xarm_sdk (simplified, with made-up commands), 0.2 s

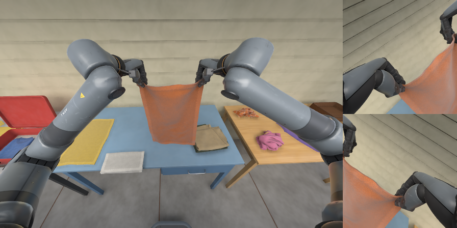R 575 -116 1459, 34 17 -92, 91 19 37, 0, tips 15 37 124, 24 51 125, 6 52 126, -13 47 121. L 571 118 1460, 36 -17 -92, -90 20 -39, 0, tips 15 -37 124, 24 -49 125, 6 -50 125, -13 -48 121. Base. Head 0 43. Camera 132 2 1688, 73 0 -68, 0 -100 0
right.set_servo_cartesian([575.4, -115.6, 1459.3, 158.2, -5.0, 103.9])
right.set_gripper_position(0)
right.move_thumb(14.7, 36.6, 124.1)
right.move_index(23.8, 50.6, 125.0)
right.move_middle(5.6, 51.8, 125.8)
right.move_ring(-12.6, 47.4, 120.8)
left.set_servo_cartesian([571.1, 117.6, 1459.8, -157.1, -5.0, -104.4])
left.set_gripper_position(0)
left.move_thumb(14.7, -36.6, 124.0)
left.move_index(23.7, -49.2, 124.5)
left.move_middle(5.6, -49.6, 125.3)
left.move_ring(-12.6, -47.8, 121.2)
base.move(0.0, 0.0, 0.0)
head.move(0.0, 43.0)

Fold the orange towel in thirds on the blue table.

right.set_servo_cartesian([576.3, -117.6, 1458.8, 158.2, -5.1, 103.9])
right.move_thumb(20.7, 68.5, 109.7)
right.move_index(21.8, 31.4, 115.7)
right.move_middle(5.6, 40.5, 119.6)
right.move_ring(-12.2, 48.1, 120.8)
left.set_servo_cartesian([572.0, 115.8, 1459.7, -157.1, -4.9, -104.2])
left.move_thumb(20.6, -68.1, 110.0)
left.move_index(21.9, -31.0, 116.4)
left.move_middle(5.6, -39.7, 120.3)
left.move_ring(-13.0, -47.7, 121.2)
base.move(-5.1, -0.1, 2.6)
